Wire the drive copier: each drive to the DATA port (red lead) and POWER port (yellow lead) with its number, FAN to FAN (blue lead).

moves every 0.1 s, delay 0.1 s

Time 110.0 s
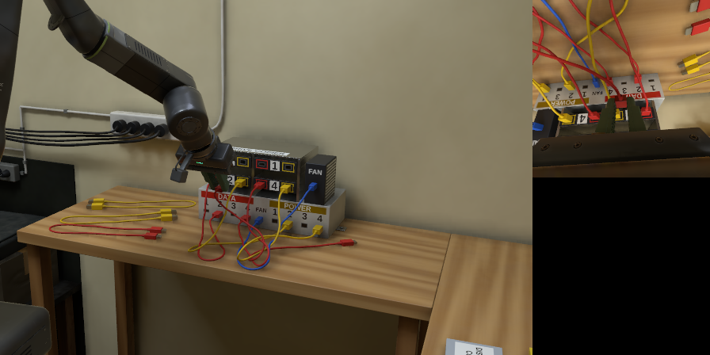C516 R476595570523577559407500537016e405482504

R505533518
R507530517
R508525512
R509519507
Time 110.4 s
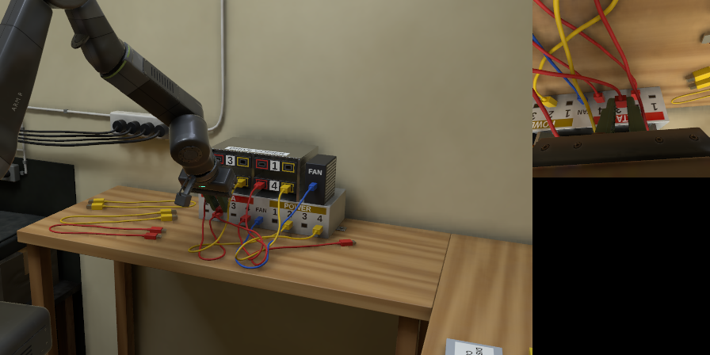C516 R477609578523577559407500536016e414490514

R506509502
R501502500
hold
hold
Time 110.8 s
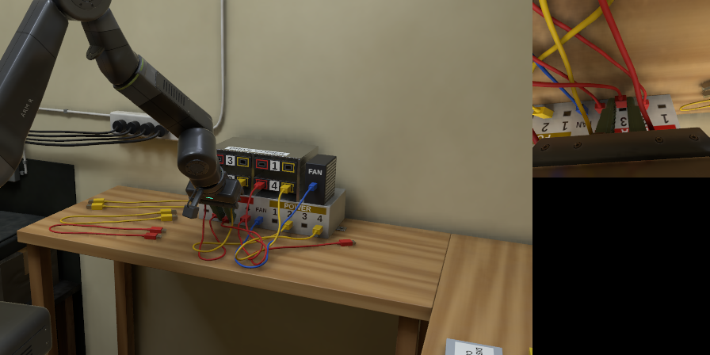C516 R480615580523577559407500536016e418493517

R501499503499500501500
R502499506
R501499507
R501499506
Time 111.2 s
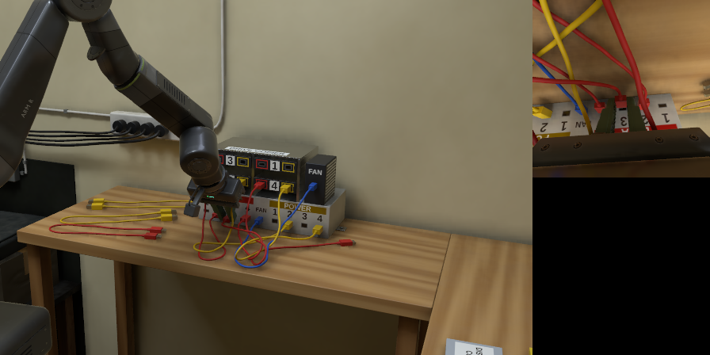C516 R481615581522578558407500536016e419494518

R501499506
R501499505
R501499505
R501500506501500499500
